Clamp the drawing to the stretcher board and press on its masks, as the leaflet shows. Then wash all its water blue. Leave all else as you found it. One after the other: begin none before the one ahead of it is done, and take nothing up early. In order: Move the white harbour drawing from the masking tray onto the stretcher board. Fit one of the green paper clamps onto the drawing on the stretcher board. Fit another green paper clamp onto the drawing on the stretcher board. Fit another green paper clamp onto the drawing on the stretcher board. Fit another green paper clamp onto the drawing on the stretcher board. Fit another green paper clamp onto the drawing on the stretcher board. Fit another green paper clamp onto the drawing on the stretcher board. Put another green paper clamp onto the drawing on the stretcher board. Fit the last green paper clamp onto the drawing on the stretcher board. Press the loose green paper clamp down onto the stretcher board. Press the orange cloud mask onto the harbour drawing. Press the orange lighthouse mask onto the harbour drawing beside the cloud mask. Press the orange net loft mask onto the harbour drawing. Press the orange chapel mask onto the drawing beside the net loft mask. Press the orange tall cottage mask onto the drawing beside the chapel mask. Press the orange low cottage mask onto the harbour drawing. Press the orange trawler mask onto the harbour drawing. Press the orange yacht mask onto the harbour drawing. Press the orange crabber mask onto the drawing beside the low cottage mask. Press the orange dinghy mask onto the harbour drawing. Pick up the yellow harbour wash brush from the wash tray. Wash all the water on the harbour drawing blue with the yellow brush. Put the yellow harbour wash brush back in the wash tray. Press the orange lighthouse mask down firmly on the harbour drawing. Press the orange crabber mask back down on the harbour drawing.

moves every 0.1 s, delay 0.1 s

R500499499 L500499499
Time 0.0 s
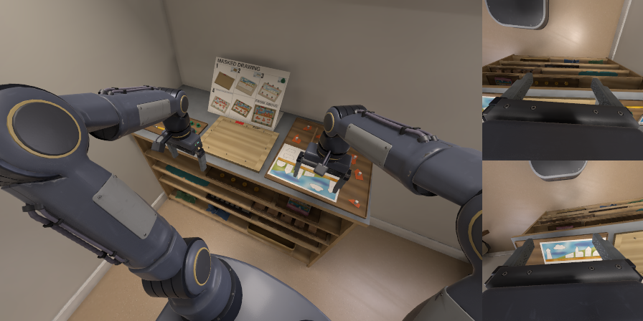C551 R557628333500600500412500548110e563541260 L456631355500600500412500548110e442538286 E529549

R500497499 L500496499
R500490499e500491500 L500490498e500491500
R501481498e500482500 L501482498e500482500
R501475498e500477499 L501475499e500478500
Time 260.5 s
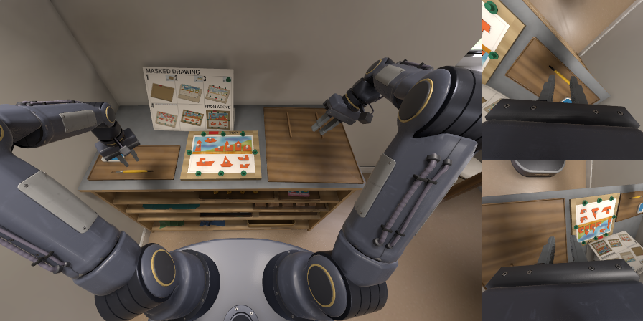C558 R566629367451587499413451500028e570548299 L399654348494600502427497432027e411548285 E500556

R487498523501500513500 L479528512503474502500
R493499512 L480528512502475502500
R498499503500501503500 L480528513502475501500
L479528513502474502500
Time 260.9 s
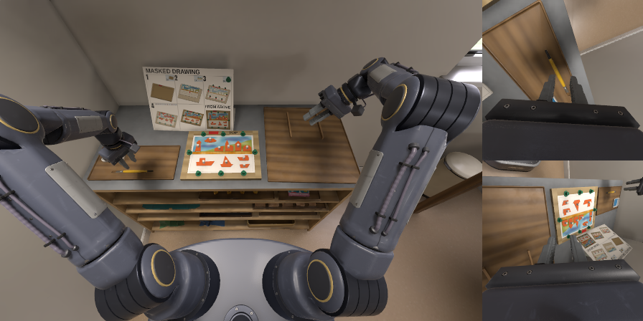C558 R560629376436577500423436499028e573556307 L390666354491600501458497409027e410555296 E500556

R500499499500500500500 L479527511502475502500
L484523510502479502500
L487518507502484501500
L493509504501492501500
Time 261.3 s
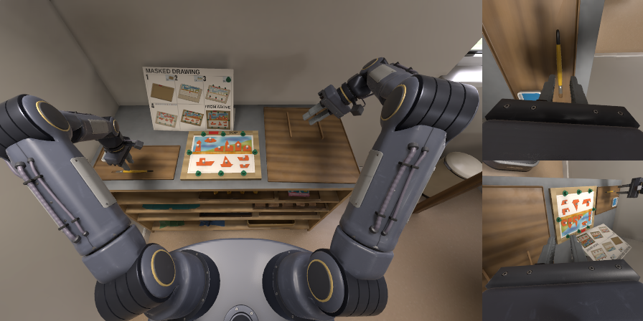C558 R560629377436577500423436500028e573556307 L381678359488599500494499400027e409565306 E500556

hold
hold
L501499499501500500500
hold
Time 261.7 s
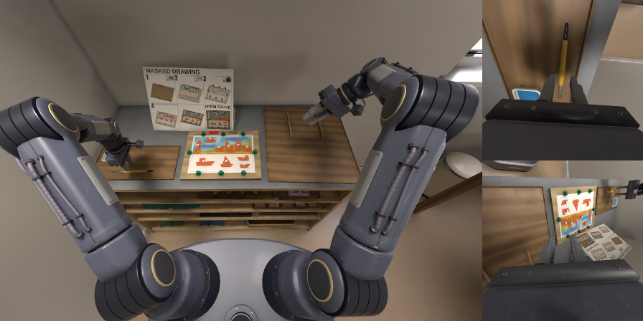C558 R560629377436577500423436500028e573556307 L380681360487599500501500400027e409568308 E500556

L501499499500500500500
hold
L500499499
R501499499
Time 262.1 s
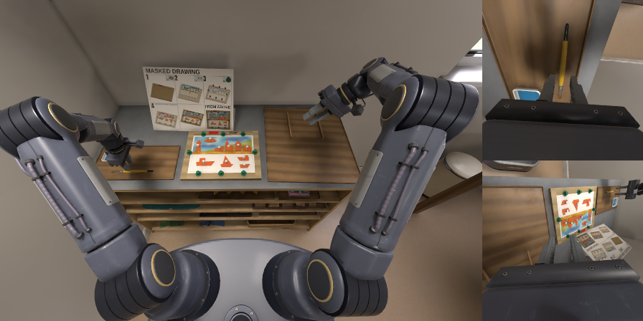C558 R560629377436577500423436500028e573556307 L380681360488599500501500400027e409567308 E500556

hold
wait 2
L499508499
L498517500
L498522500
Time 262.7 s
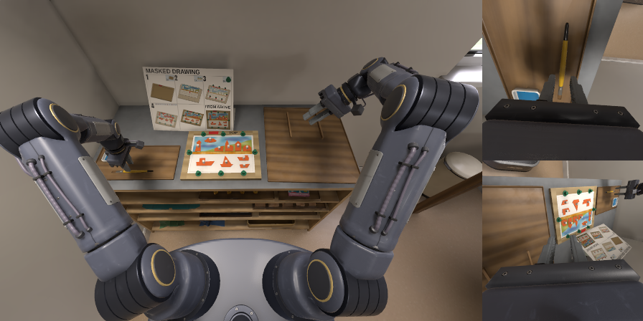C558 R560629377436577500423436500028e573556308 L379685360488599500501500400027e408570310 E500556

L498519500
L499516499e494513505
R501499498 L500513499
L501507499
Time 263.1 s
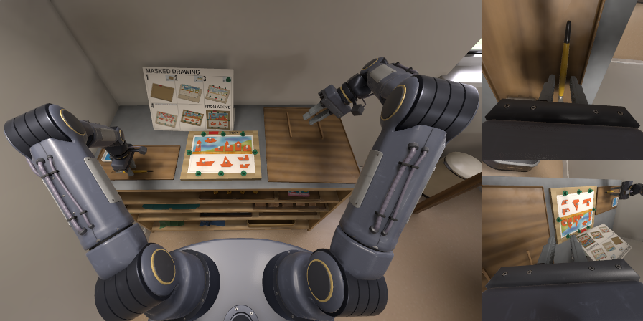C558 R560629377436577500423436500028e573556307 L379691361488599500501500400027e407574312 E500556

L501502499
hold
L500499499500501500473
hold
hold
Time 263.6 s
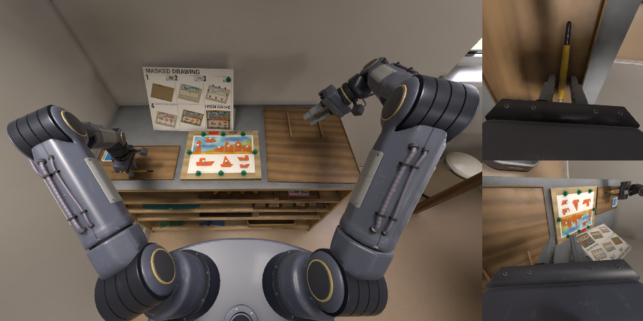C558 R560629377436577500423436500028e573556307 L379693361488599500500500400027e406576312 E500556

hold
hold
hold
hold
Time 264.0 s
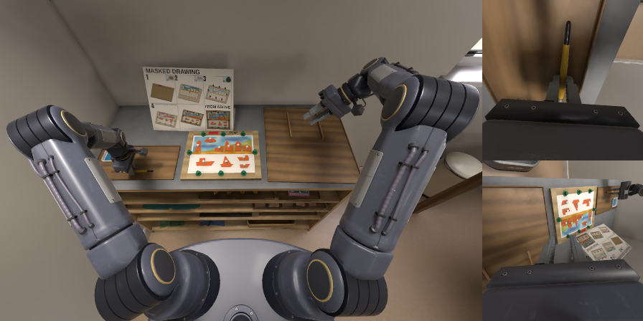C558 R560629377436577500423436500028e573556307 L379693361488599500500500400011e406576312 E500556

hold
L500485499
L501471501501498499500
L505469509508492496500
L510476518515485492500
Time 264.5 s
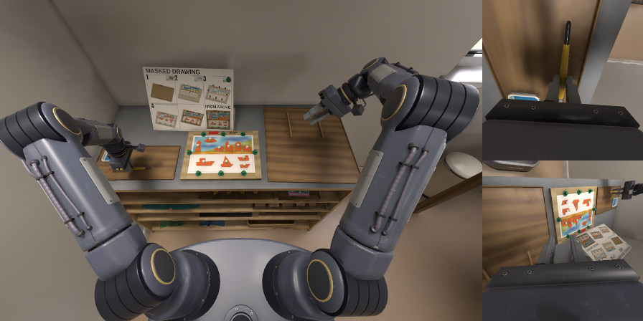C558 R560629377436577500423436500028e573556307 L379685361489599502503502400011e407572310 E500556

R500500499 L511481524520480490500
L511483527522478489500
L509483526523477488500
L506483523523477488500
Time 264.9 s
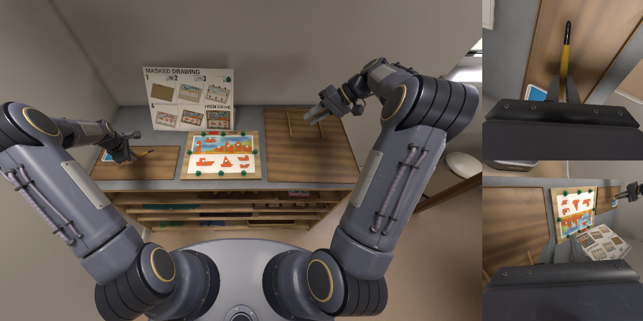C558 R560629377436577500423436500028e573556307 L384677372499596529534527410011e404566303 E500556

L505483521524476488500
L504482519524476488500
L502483516524477488500
L501483513524477489500
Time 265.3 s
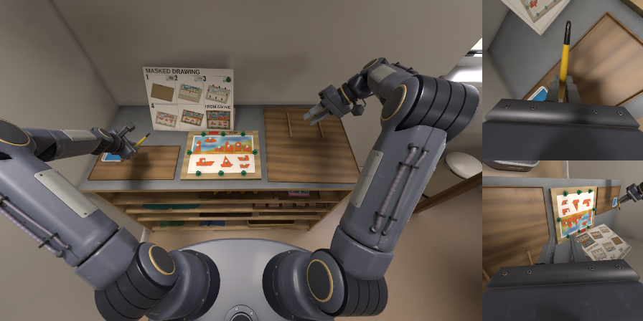C558 R560629377436577500423436500028e573556308 L385670381499581559567544441011e397565295 E500556

L500483510524477489500
L500483508523477488500e467529476
L499484506524477488500e471534482
L499485504524476488500e474539487
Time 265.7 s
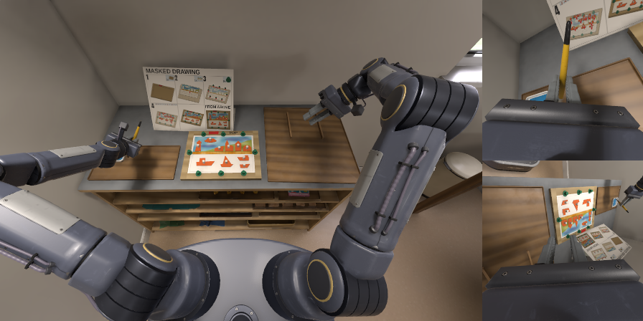C558 R560629377436577500423436500028e573556308 L385663386484555582590543489011e381577282 E500556

L499487500524476488500e477545492
L500489497524476489500e482546499
L502491496524477489500e487549506
L503494494524477489500e492550512
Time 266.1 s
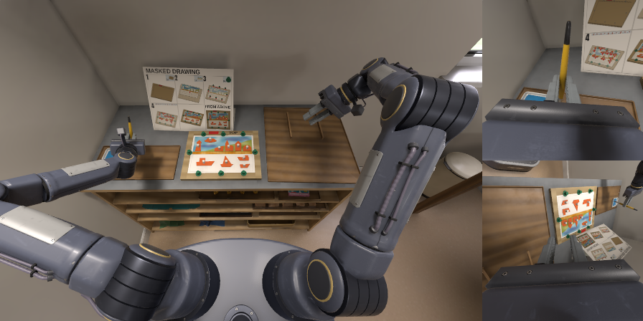C558 R560629377436577500423436500028e573556308 L385658386464532587592526529011e374590280 E500556

L503496493521479490500
L504498494517483492500
L503499496511490496500
L502499498504496499500
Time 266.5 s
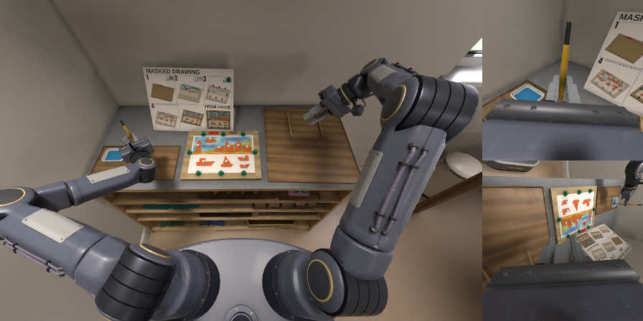C558 R560629377436577500423436500028e573556308 L385657383443514581581500558011e372611285 E500556

hold
hold
hold
hold
L487500500
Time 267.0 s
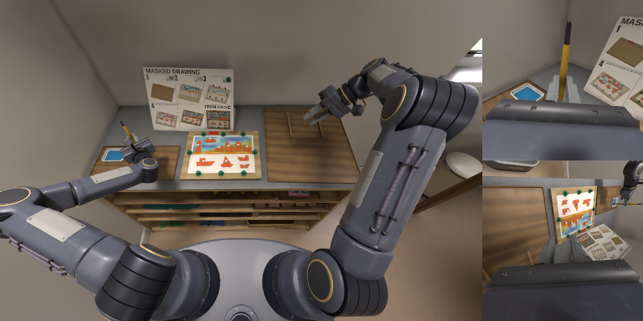C558 R560629377436577500423436500028e573556308 L386657383442514580581500559011e373611286 E500556

L473501500
L462502500
L458502499
L456502499
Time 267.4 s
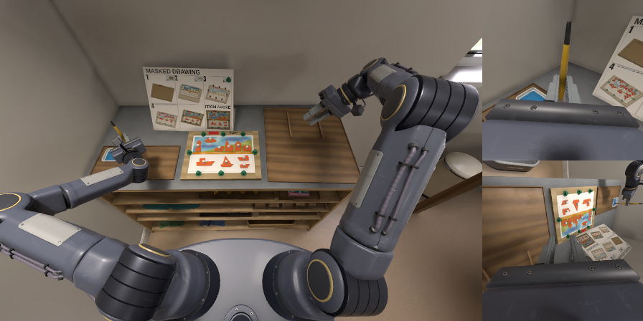C558 R560629377436577500423436500028e573556308 L373658384442514580581500559011e371610281 E500556

L457502499
L458503499
L461507499
L475515499
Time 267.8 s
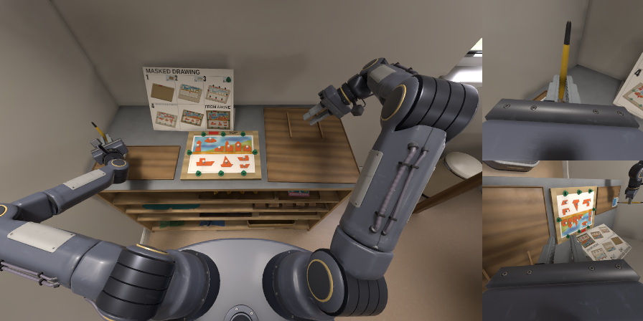C558 R560629377436577500423436500028e574556308 L355660384442514580581500559011e369609275 E500556

L489521499
L499518499
L503511499
L508505502
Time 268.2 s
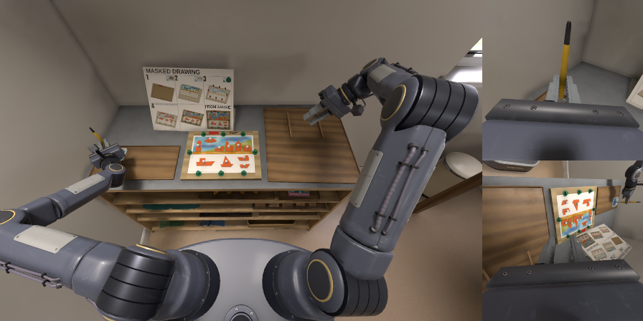C558 R560629377436577500423436500028e574556308 L350668384442514580581500559011e368615274 E500556

L513501507
L511501506
hold
L495501495
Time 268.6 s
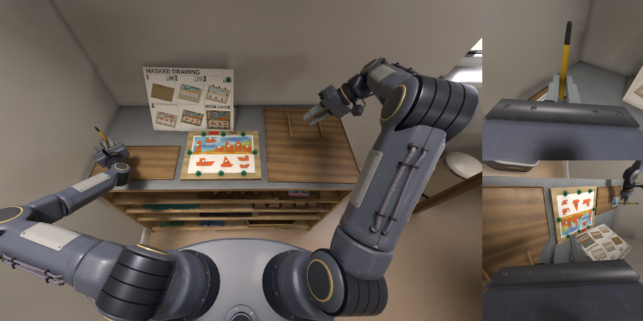C558 R560629377436577500423436500028e573556308 L353668386442514580581501559011e369616276 E500556

L488501490
L483501486
L483501486
L489501490
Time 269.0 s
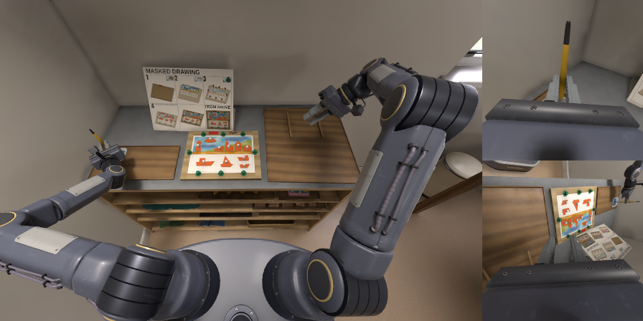C558 R560629377436577500423436500028e573556308 L348668382442514580581500558011e368616272 E500556

L496501496
L505501503
L512501508
L517501511
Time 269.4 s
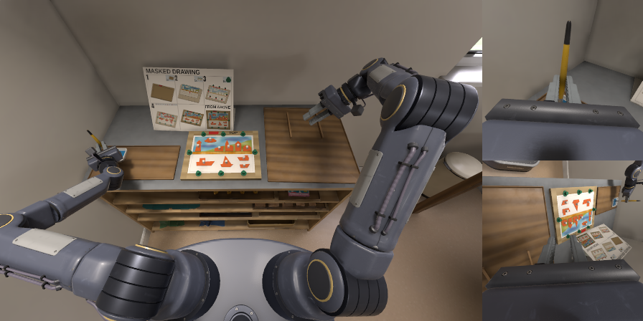C558 R560629377436577500423436500028e573556308 L348668382442514580581501559011e368616272 E500556

L518501511
L513501507
L505501501
L495501495
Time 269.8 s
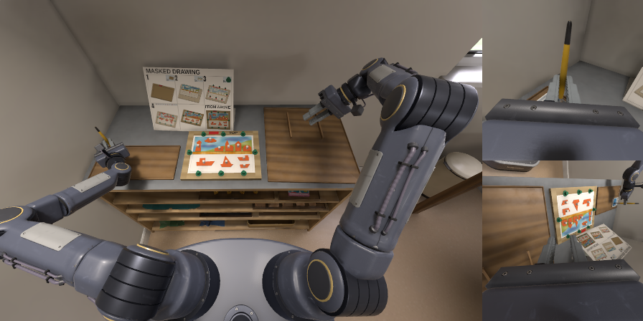C558 R560629377436577500423436500028e573556308 L353668386441513580581501559011e369617276 E500556

L488501490
L483501486
L483501486499500500500
L489501491
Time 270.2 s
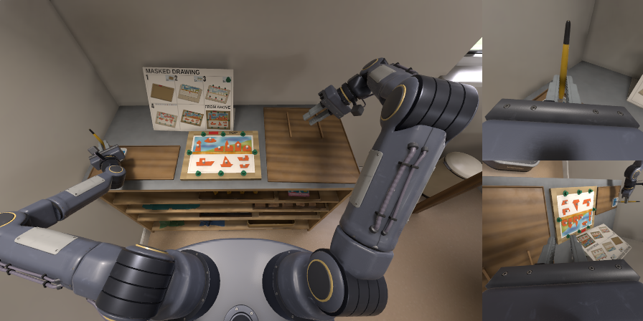C558 R560629377436577500423436500028e573556308 L349668383442514580581500558011e368616273 E500556

L496501496
L505501503
L512501507
L517501511
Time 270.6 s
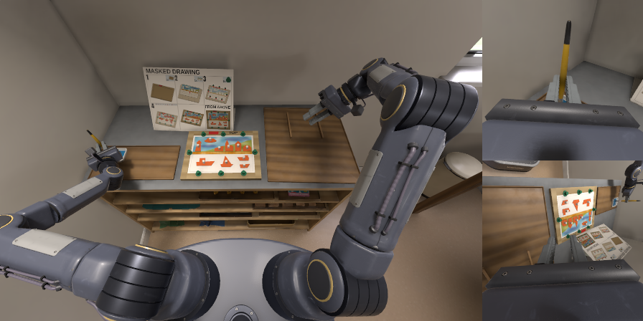C558 R560629377436577500423436500028e573556308 L348668382442514580581501558011e368616271 E500556

L518501511
L512501507
L505501502
L496501495
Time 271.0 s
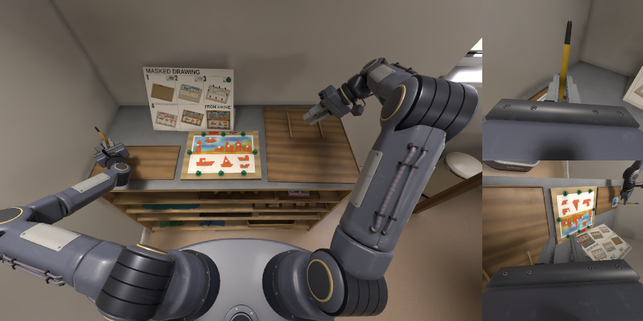C558 R560629377436577500423436500028e573556308 L353668386442514580581501559011e369617276 E500556

L489501490
L483501486
L483501486
L489501491
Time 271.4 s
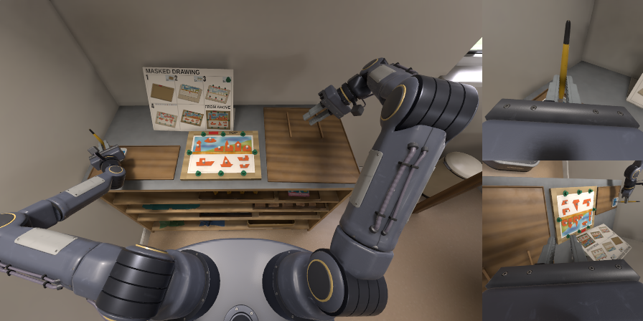C558 R560629377436577500423436500028e573556308 L348668382443514581582499558011e368616271 E500556

L496501497
L505501503
L512501507
L517501511
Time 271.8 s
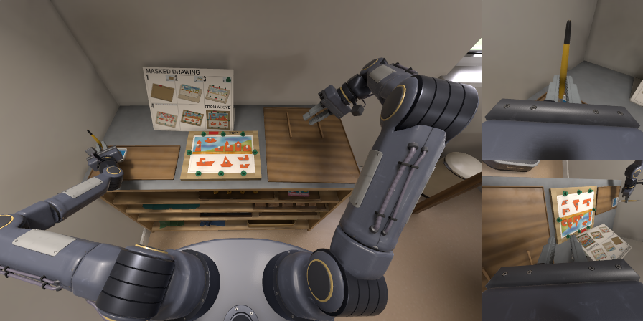C558 R560629377436577500423436500028e573556308 L348668382442514580581501558011e368616271 E500556

L517501511
L512501507
L505501502
L496501495e499497497
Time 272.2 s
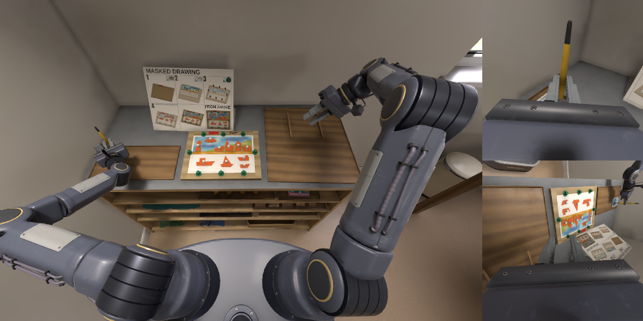C558 R560629377436577500423436500028e573556308 L353668386442514580581501559011e369617276 E500556

L489501490e498494493
L483501486e497495490
L483501486e496497488
L489501491
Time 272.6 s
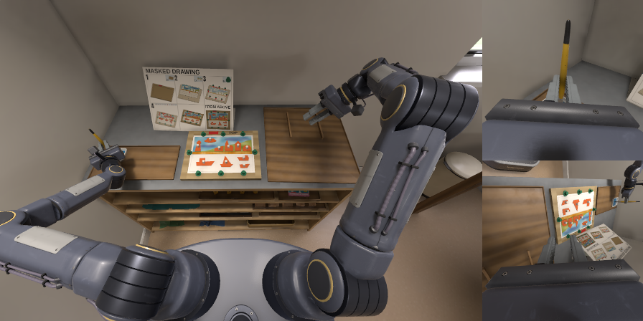C558 R560629377436577500423436500028e573556308 L349668383443514581582499558011e368615273 E500556

L496501496
L505501503
L512501507
L517501511
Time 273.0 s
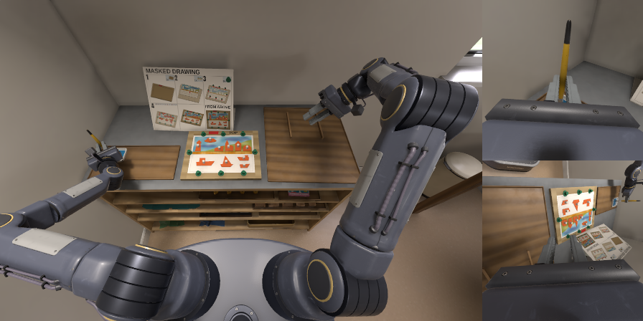C558 R560629377436577500423436500028e573556308 L349668383442514580581501558011e368615273 E500556

L518501511
L512501507
L505501502
L496501495
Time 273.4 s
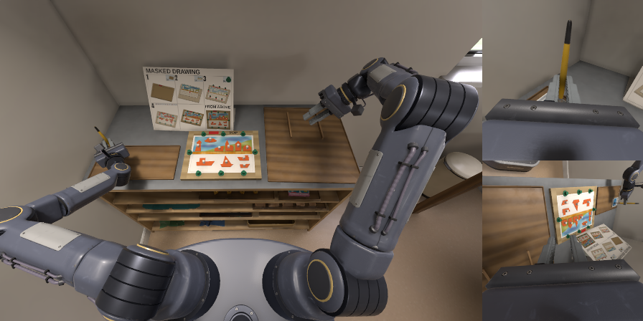C558 R560629377436577500423436500028e573556308 L353668386442514580581501559011e369616276 E500556

L490501491
L490501491
hold
hold
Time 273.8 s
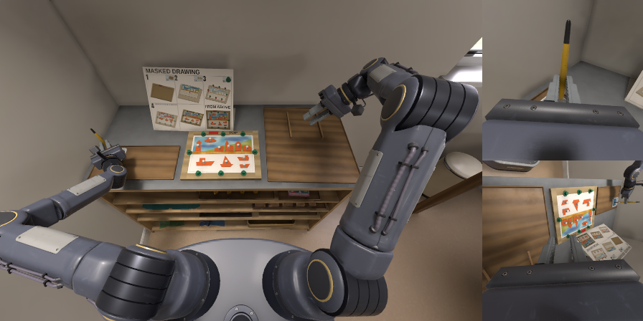C558 R560629377436577500423436500028e573556308 L351668384443514581582499558011e368616274 E500556

hold
L499487498
L501475498
L514471499500502500500
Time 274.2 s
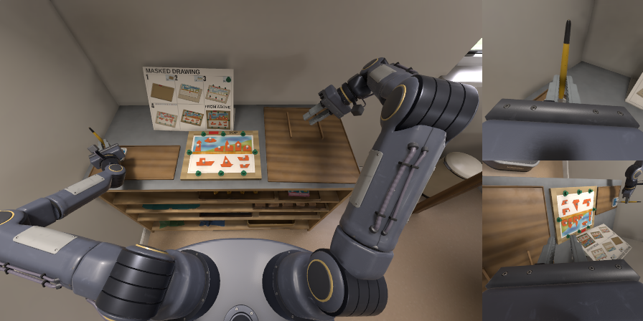C558 R560629377436577500423436500028e574556308 L350665383442514580581500558011e368614273 E500556

L529476499500505500500
L543486499501508499500
L552494499501510499500
L557498499501511499500
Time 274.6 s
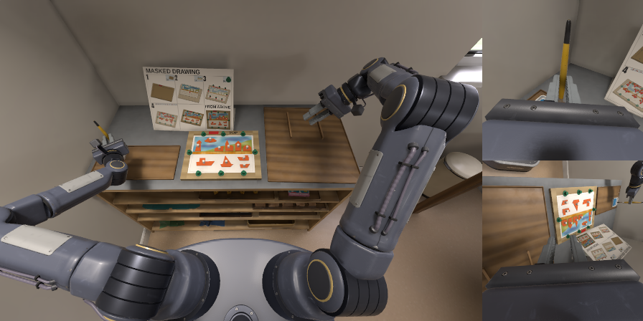C558 R560629377436577500423436500028e573556308 L367657383451515586587499549011e368607272 E500556

L558499499501511499500
L558499499501511499500e503503512
L558499499500511499500
L557499499500511499500
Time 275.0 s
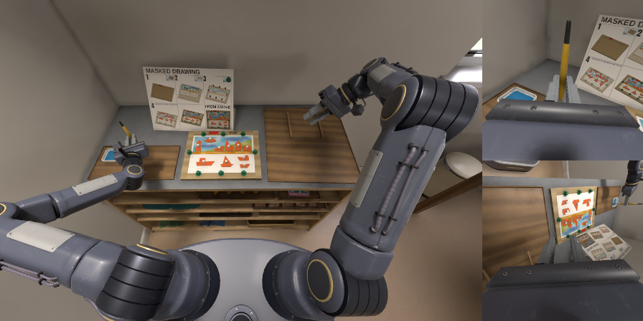C558 R560629377436577500423436500028e573556308 L389657383464514592593497537011e369608275 E500556

L559500499500511499500
L558500499501511499500
L557499499501511498500
L559499499501511498500
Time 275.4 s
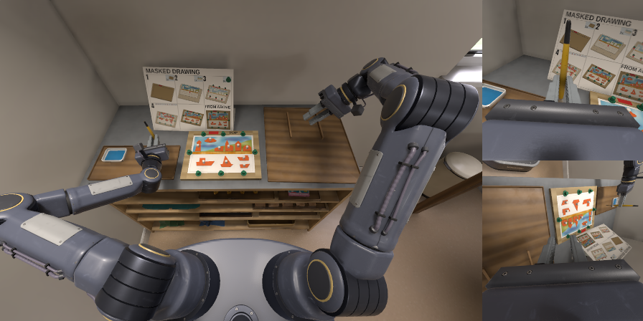C558 R560629377436577500423436500028e573556308 L416657383482515597598495519011e372612284 E500556

L558499499500511499500
L557500499500511499500e513508527
L550502499501510499500
L534511499501507499500
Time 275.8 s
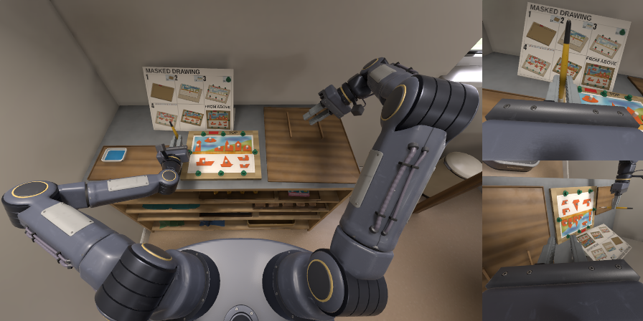C558 R560629377436577500423436500028e573556308 L437657383495514599600493506011e375615292 E500556

L516520498
L505519498500501500500
L501513497
hold
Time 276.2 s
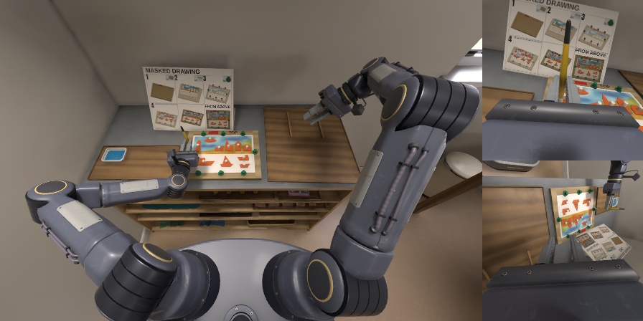C558 R560629377436577500423436500028e573556307 L444665382500514599600493501011e379624297 E500556

L500501498
L500500499
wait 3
L500501499
hold
hold
L500498501
L500495502
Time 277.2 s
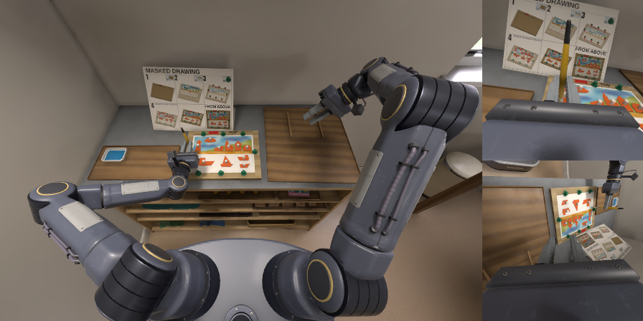C558 R560629377436577500423436500028e573556308 L444665382500514599600493501011e379624297 E500556

hold
hold
L500498499
hold
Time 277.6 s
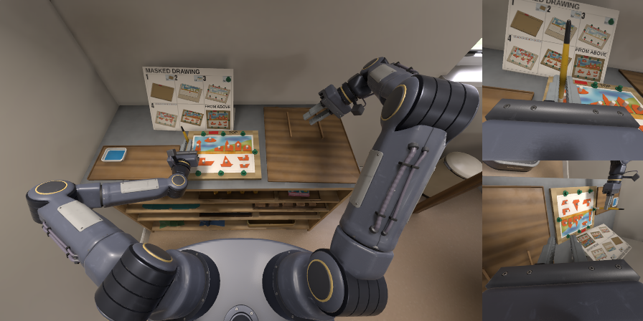C558 R560629377436577500423436500028e573556308 L444664383500514599600493501011e379623297 E500556

hold
hold
L499500500
L498501501501500500500
L498503500
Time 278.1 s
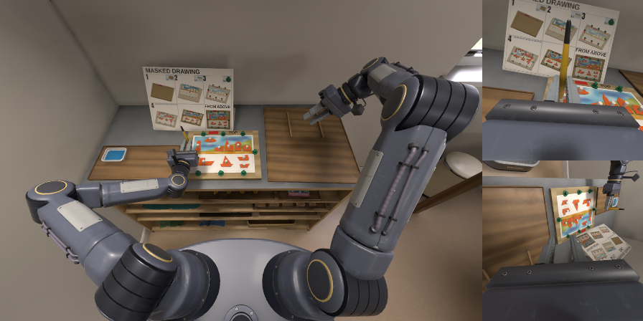C558 R560629377436577500423436500028e573556308 L443664383500514599600493501011e378623297 E500556

L500504498
L503502498
L507501498
L512501499
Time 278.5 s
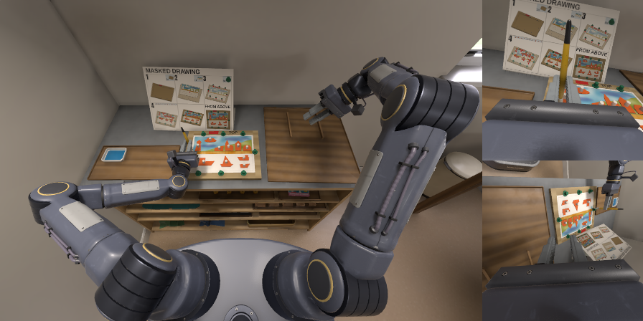C558 R560629377436577500423436500028e573556308 L444665383499513599600493502011e379625297 E500556

L517501499
L519501499
L519501499
L519501499
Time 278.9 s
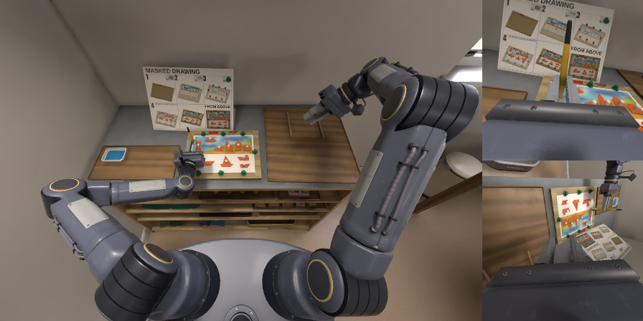C558 R560629377436577500423436500028e573556308 L450665383499512599600494502011e382627301 E500556

L519501499
L519501499
L519501499
L519501499
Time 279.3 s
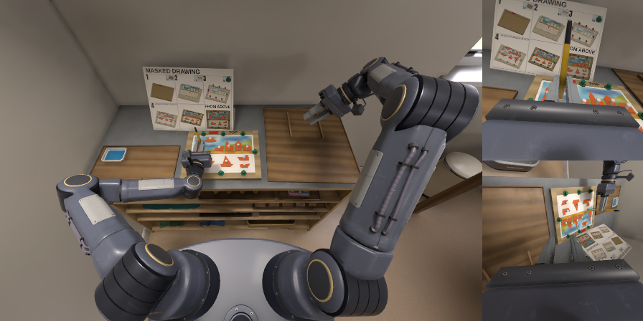C558 R560629377436577500423436500028e573556308 L458665383499513599600494502011e388631307 E500556

L519502499
L520502499e514504513
L519502499
L519502499
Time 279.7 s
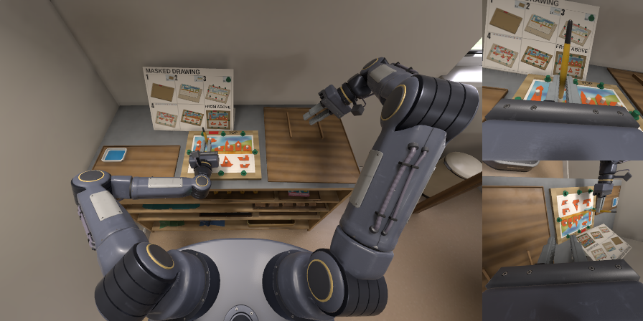C558 R560629377436577500423436500028e573556308 L466666383499512599600494502011e393634312 E500556

L519502499
L519502499
L520502499
L520502499
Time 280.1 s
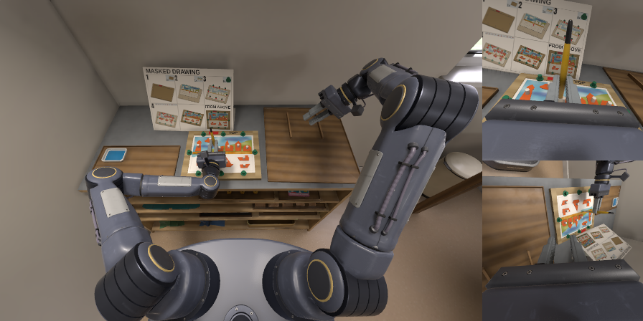C558 R560629377436577500423436500028e573556308 L472666383499512599600494502011e398636315 E500556

L519502499499501500500
L518502499499501505500
L515501499499500510500
L510498500499500508500
